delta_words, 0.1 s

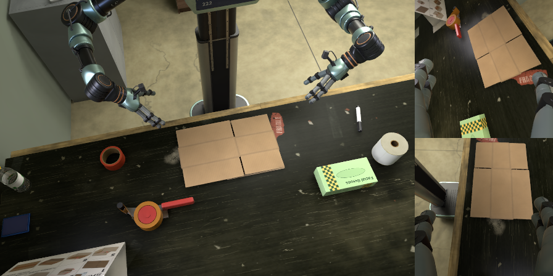R -247 1005 671, 62 77 15, 27 -3 -96, 126, tips 0 -75 146, 12 74 147, -12 74 147. L 317 975 712, -73 64 -25, 14 49 86, 126, tips 0 75 145, 12 -74 147, -12 -74 147. Base. Camera 1318, -5 88 47, 100 5 0

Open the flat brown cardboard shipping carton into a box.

R down 26 L right 1 down 26 tipaway 0 B500500500
